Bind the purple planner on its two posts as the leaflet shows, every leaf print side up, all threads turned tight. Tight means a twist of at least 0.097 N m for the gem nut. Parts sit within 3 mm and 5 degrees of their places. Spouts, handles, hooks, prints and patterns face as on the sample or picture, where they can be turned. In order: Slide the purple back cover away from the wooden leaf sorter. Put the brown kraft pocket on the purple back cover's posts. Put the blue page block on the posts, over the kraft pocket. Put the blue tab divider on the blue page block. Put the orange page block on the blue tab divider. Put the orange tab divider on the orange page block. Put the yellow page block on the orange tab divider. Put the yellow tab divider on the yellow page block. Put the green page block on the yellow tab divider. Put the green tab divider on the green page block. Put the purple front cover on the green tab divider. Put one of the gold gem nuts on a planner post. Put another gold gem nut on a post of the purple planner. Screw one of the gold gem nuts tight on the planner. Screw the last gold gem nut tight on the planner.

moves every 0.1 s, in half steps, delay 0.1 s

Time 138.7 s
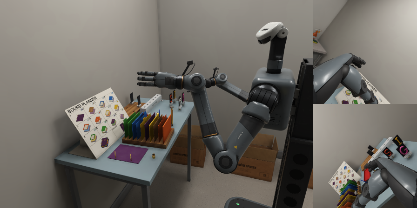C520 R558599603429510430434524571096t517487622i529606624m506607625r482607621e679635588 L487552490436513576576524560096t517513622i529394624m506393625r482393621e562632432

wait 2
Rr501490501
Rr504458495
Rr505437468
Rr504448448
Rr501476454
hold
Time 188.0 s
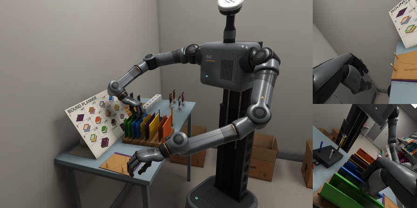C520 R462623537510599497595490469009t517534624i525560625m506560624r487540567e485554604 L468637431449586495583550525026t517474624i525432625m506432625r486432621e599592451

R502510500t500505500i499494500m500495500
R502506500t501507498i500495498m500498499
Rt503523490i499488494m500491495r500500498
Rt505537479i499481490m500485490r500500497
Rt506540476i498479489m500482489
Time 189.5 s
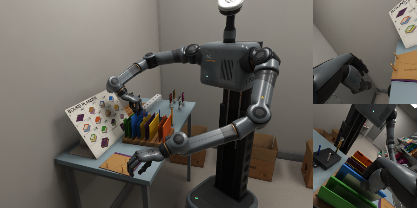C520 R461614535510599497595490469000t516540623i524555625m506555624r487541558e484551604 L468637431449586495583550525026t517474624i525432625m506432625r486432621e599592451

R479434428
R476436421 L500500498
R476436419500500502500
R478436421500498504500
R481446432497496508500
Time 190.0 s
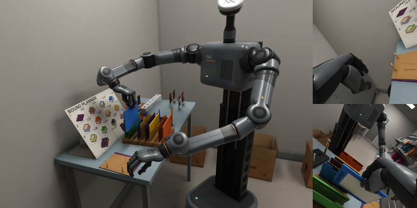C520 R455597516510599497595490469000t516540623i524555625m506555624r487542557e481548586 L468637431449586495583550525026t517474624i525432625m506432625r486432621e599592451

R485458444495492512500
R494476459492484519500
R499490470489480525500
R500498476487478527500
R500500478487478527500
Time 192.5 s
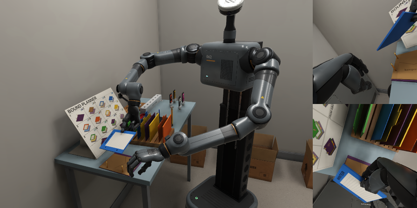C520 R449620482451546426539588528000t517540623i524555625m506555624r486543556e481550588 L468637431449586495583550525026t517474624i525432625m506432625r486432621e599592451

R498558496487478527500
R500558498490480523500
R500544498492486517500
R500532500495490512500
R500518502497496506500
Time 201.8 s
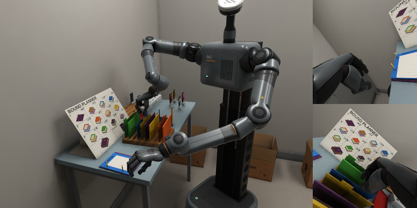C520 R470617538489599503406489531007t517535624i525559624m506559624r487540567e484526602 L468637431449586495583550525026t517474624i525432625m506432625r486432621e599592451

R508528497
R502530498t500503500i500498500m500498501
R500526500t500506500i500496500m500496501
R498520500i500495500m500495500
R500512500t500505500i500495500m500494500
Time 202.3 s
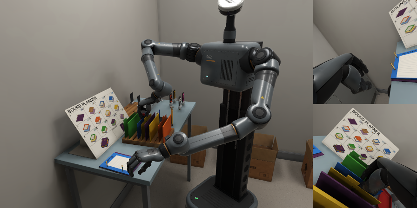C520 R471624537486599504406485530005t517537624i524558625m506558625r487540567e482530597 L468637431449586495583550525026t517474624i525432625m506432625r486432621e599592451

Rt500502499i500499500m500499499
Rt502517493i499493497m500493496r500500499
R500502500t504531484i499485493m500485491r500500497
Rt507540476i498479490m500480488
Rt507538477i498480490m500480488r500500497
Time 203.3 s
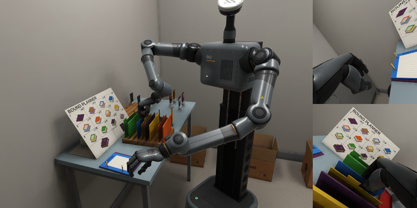C520 R471624537486599503406485530000t516543623i524554624m506554624r487540560e482530597 L468637431449586495583550525026t517474624i525432625m506432625r486432621e599592451

R499450492
R496442481
R488438463m500480488r500501499
R481436444
R477434427 L502500498
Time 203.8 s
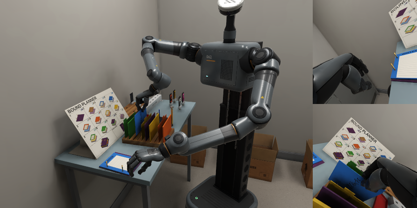C520 R469609531486599503406485530000t516543623i524554624m506554624r487542558e484524599 L468637431449586495583550525026t517474624i525432625m506432625r486432621e599592451

R476434419r500501499
R476436419e498478441
R475438423498502500500 L500500500
R478446434494506499500
R481460446488510497500
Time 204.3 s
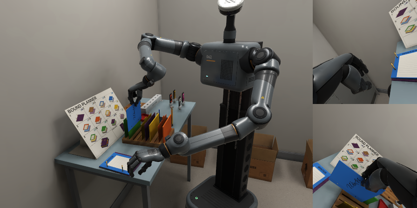C520 R462592510486599503406486532000t516543623i524554624m506554624r486543556e483519585 L468637431449586495583550525026t517474624i525432625m506432625r486432621e600592451

R486478460481516492500
R489490473477522490500
R492500479475524489500
R492502479473524489500
R492506481473524489500
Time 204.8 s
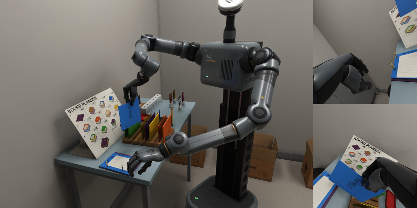C520 R459588500493599486413501549000t516543623i524554624m506554624r486543556e482520580 L468637431449586495583550525026t517474624i525432625m506432625r486432621e600592451

R494508481473524489500
R494514481473524489500
R494514481473524489500
R494518483473524487500
R493518485475522489500
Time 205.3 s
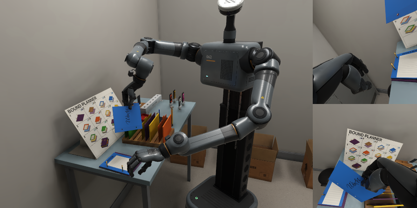C520 R458591494498593462427524564000t516543623i524554624m506554624r486543556e481525582 L468637431449586495583550525026t517474624i525432625m506432625r486432621e600592451

R497512490484514494500
R500502496494504497500
R502498498
hold
hold
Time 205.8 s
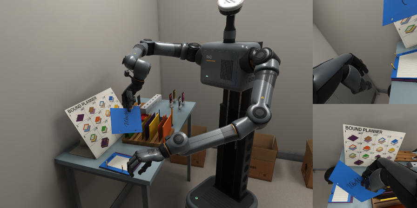C520 R457593492498589454434534567000t516543623i524554624m506554624r486543556e481527583 L468637431449586495583550525026t517474624i525432625m506432625r486432621e599592451

hold
hold
R500500502
hold
R500500502t509537478i498478489
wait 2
R499512494488510495500
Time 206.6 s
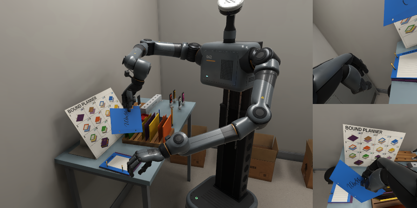C520 R457593492498589454434533567000t517543623i524554624m506553624r486543556e481527583 L468637431449586495583550525026t517474624i525432625m506432625r486432621e600592451

R497522486479522490500
R495528485475526487500
R496530483473524489500
R495532485473524489500
R497534486473524489500
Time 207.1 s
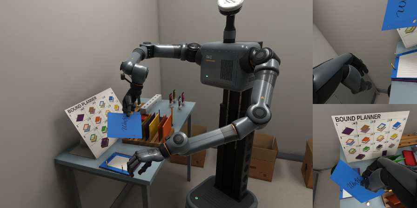C520 R456599488495578438451552569000t517543623i524554625m506553624r486543556e481532585 L468637431449586495583550525026t517474624i525432625m506432625r486432621e600592451

R497536486473524487500
R497538488473524487500
R497540488473524489500
R499544488473524489500
R499546488473524489500
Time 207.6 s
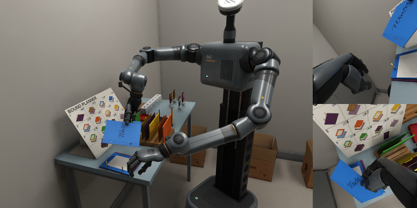C520 R454609483487561422473573562000t517543623i524554625m506553624r486543556e480540587 L468637431449586495583550525026t517474624i525432625m506432625r486432621e600592451

R499546490475524489500
R499548490473524487500
R501552490473524487500
R501554492475524489500
R501554494475524489500e506534503
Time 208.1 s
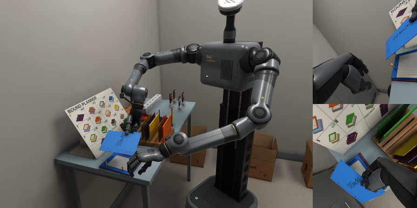C520 R454622480474543414495589546000t517543623i524554625m506553624r486543556e481549589 L468637431449586495583550525026t517474624i525432625m506432625r486432621e600592451

R503556494473524489500e506534499
R503552494477522490500
R502546496483516492500
R502532498486510495500
R502520500492506497500
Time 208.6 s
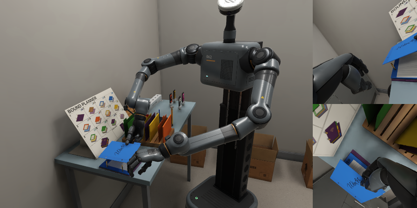C520 R453635478460528413509596526000t517543623i524554625m506553624r486543556e483559588 L468637431449586495583550525026t517474624i525432625m506432625r486432621e599592451

R502510500
R500506500
R500506502t507537478i498477488m500482489
hold
R500502500
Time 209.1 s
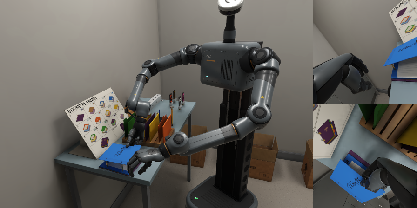C520 R453638479459526413511597524000t517543623i524554624m506553624r486543556e484561588 L468637431449586495583550525026t517474624i525432625m506432625r486432621e599592451

hold
hold
hold
R500504500504500504500
R500510500505500509500
R500512498505500509500
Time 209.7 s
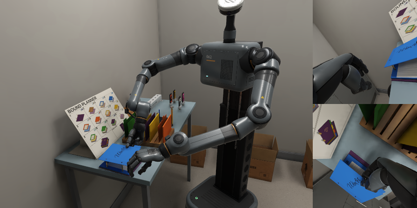C520 R453638479458527413509596525000t517543623i524554624m506553624r486543556e484561588 L468637431449586495583550525026t517474624i525432625m506432625r486432621e599592451

R500514498503500506500
R500514498504500504500
R500514500506500501500
R498510496513500495500
R499506494521500490500
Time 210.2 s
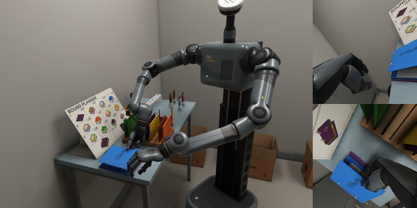C520 R453642478458530414505595530000t517543623i524554624m506553624r486543556e484563585 L468637431449586495583550525026t517474624i525432625m506432625r486432621e599592451

R497504494521500490500 L500500500
R499504494515500493500
R498502498508500497500
R500500500
hold
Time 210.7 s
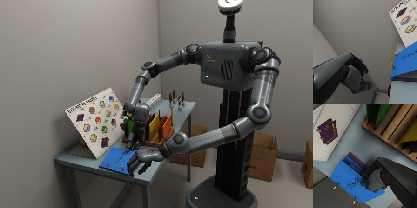C520 R452644477460544419511590543000t517543623i524554625m506553624r486543556e484562579 L468637431449586495583550525026t517474624i525432625m506432625r486432621e599592451

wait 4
R502500500
hold
hold
hold
Rt503520491i499487494m500491495
Rt499500500i500499500m500499500
Rt500499500i500501500m500501500
Rt500499500i500502500m500502500
Rt500499499i500502499m500502499
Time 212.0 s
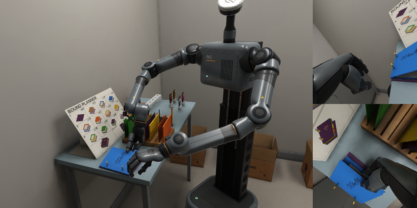C520 R453644477460543419511590543000t517540623i524556625m506554625r486543556e484562579 L468637431449586495583550525026t517474624i525432625m506432625r486432621e599592451

Rt500498500i500502500m500502500
Rt500492500i501506500m500506500r500499504
Rr500499505
Rr500499505
Ri500501500m500501500r500499505
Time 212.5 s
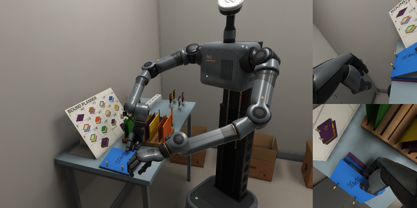C520 R453644477460543419511590543011t517534623i525562625m506561624r487542560e484562579 L468637431449586495583550525026t517474624i525432625m506432625r486432621e599592451

Rr500499505
R500498500r500499504
R500498500502500498500
R500498500506500497500
R502500502515500493500
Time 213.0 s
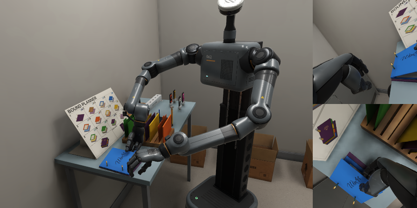C520 R453644477460544420512589543014t517532623i525563625m506562624r487540566e484562579 L468637431449586495583550525026t517474624i525432625m506432625r486432621e599592451

R502500504525500488500
R503498508532500485500
R507496513534500483500
R508488517534500483500
R510476521534502485500
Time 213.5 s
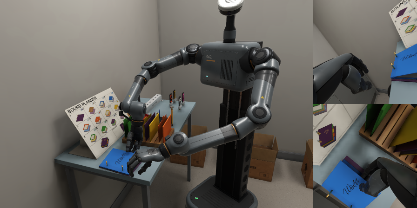C520 R454644479466565432521576562014t517532623i525563625m506562624r487540566e484561572 L468637431449586495583550525026t517474624i525432625m506432625r486432621e599592451

R510458517528508485500i500499500
R509440513520518482500
R509430507514526481500
R509430507510530483500
R515434510508534483500t500501500i500499500m500499500
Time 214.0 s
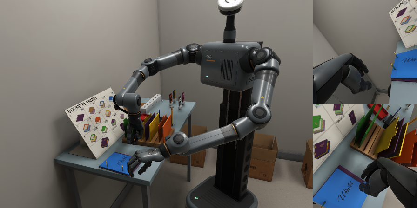C520 R457633484472583452540555573013t517532623i525562625m506562624r487540566e484555566 L468637431449586495583550525026t517474624i525432625m506432625r486432621e599592451

R521442514508534483500t501507499i500496499m500496499r500500499
R526448517506534482500t500501500i500499500m500499500r500500501
R534454521506534482500t501507498i500496499m500496499r500500499
R540460526508534483500t500497501i500501501m500501501r500500501
R545466531508534483500
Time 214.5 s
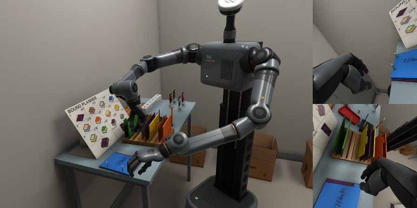C520 R463617489474590466569542558007t517536623i525560624m506559624r487540566e482550568 L468637431449586495583550525026t517474624i525432625m506432625r486432621e599592451

R551472535506534482500
R553478537506532482500m500501500
R556482540508534481500
R560486542506534480500e497498548
R562492542506534480500
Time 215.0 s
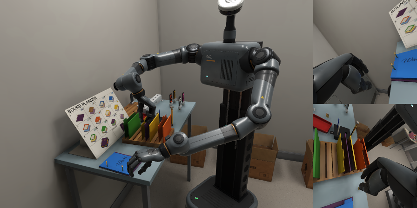C520 R477610498480596479590526535011t517533624i525561625m506560625r487540567e481550579 L468637431449586495583550525026t517474624i525432625m506432625r486432621e599592451

R560496542506532480500
R558502542508532483500
R556506542508534483500
R551508537506534480500
R545512533506534480500
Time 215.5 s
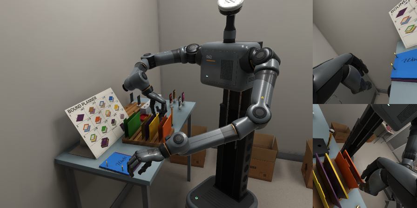C520 R494610510491599490599510506011t517533624i525561625m506560625r487540567e482551594 L468637431449586495583550525026t517474624i525432625m506432625r486432621e599592451

R537514528506532482500
R530518521506532482500
R521518514506530484500
R513518509505522486500
R506514505503514492500
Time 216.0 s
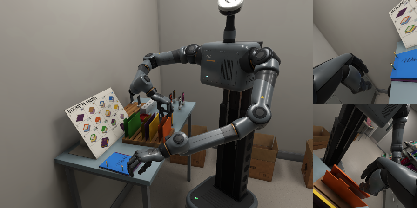C520 R504614517505600496597494475011t517533624i525561625m506560625r487540567e485553605 L468637431449586495583550525026t517474624i525432625m506432625r486432621e599592451

R502512502
R500508500
R500506500
hold
hold
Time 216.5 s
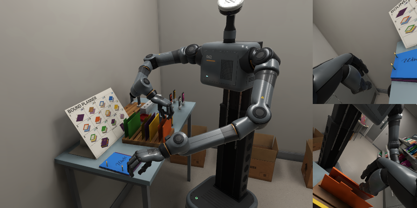C520 R504617518508600496595491469011t517533624i525561625m506560625r487540567e486554606 L468637431449586495583550525026t517474624i525432625m506432625r486432621e599592451

hold
R500504502500500498500
R500510504
R497520506
R498526504
R498528502
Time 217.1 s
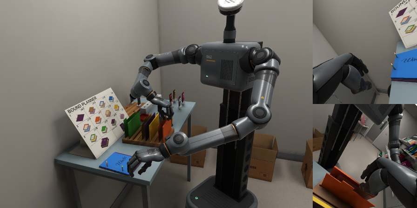C520 R504619518509600497595490469011t517533624i525561625m506560625r487540567e486555606 L468637431449586495583550525026t517474624i525432625m506432625r486432621e599592451

R500526500t500503500i500495500m500497500
R502522500t500505500i499493500m500495500
R500516500t500505500i499493499m500495500
R500510500t500505500i499494499m500495500
Rt500501499i500497499m500499499
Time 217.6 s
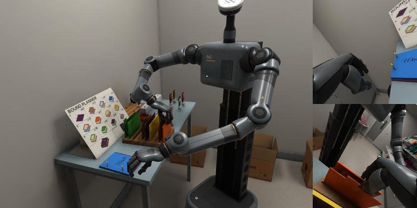C520 R504625519509599497595490469003t517536624i524555625m506556625r487540567e486558606 L468637431449586495583550525026t517474624i525432625m506432625r486432621e599592451

R500502502t502517493i499490496m500493496r500500498
Rt504532484i499483492m500487492r500500497
Rt506541476i498478489m500482489
R500500500t507539477r500500497
Rr500500497
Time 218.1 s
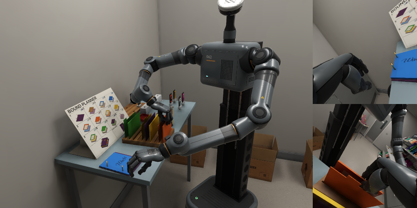C520 R504626519509600497595490469000t516539623i524554625m506554624r487540564e486558606 L468637431449586495583550525026t517474624i525432625m506432625r486432621e599592451

R500494500t507538478i498477489r500500497
R500484500r500500497
R500470498
R500458498i498477488r500501497
R497448492
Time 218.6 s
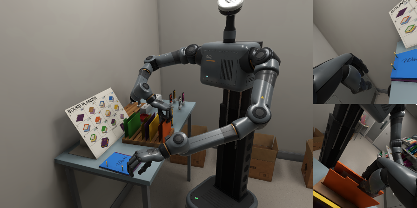C520 R504623519509599496595490469000t516539623i524554625m506554624r487540560e486557606 L468637431449586495583550525026t517474624i525432625m506432625r486432621e599592451

R494438477
R486432456r500501498
R480432438
R476432421
R474432417
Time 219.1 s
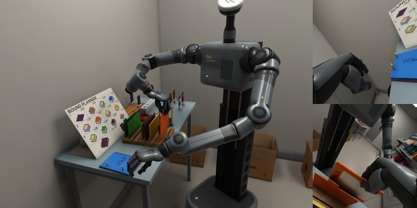C520 R500605508509599496595490469000t516539623i524553625m506554624r487542556e484553600 L468637431449586495583550525026t517474624i525432625m506432625r486432621e599592451

R474434419
R473438425498498504500
R472452441495494510500
R470466459492488515500
R466482475490482521500
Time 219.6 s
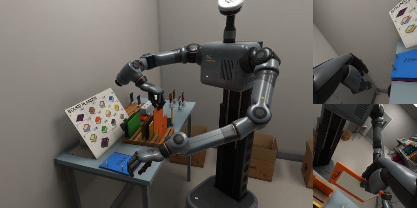C520 R493590489506600495596493473000t516539623i524553625m506554624r487542556e481549579 L468637431449586495583550525026t517474624i525432625m506432625r486432621e599592451

R463494486489478527500
R463502492487476529500
R465506492487476529500
R466510495487476529500
R466512495487476529500
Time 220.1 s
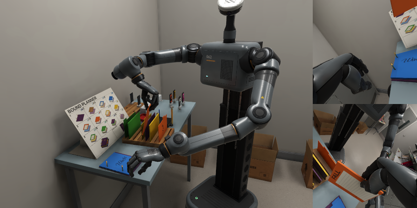C520 R482589485484597483599515493000t516539623i524553625m506554624r487542556e481544574 L468637431449586495583550525026t517474624i525432625m506432625r486432621e599592451

R468514495487476529500
R468518495487476529500
R470522495487476527500
R470526495487476527500t508538478m500483490r500501500
R473530493487476529500
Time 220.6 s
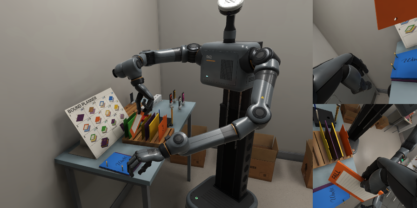C520 R472594482465587466590541512000t516539623i524554625m506554624r487542556e480543576 L468637431449586495583550525026t517474624i525432625m506432625r486432621e599592451

R472532495489478529500
R472534497487476529500
R474536495487476527500
R476540498487476527500
R476544500487476529500
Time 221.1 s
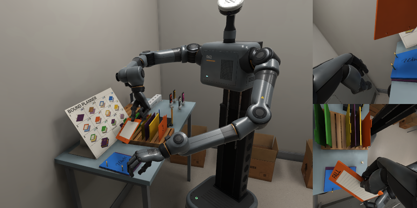C520 R464603480453571448572565524000t517539623i524554625m506554624r486543556e480545580 L468637431449586495583550525026t517474624i525432625m506432625r486432621e599592451

R478546500487476529500
R478550498487476527500
R480550498487478527500
R480554498487478529500
R482558500487476529500
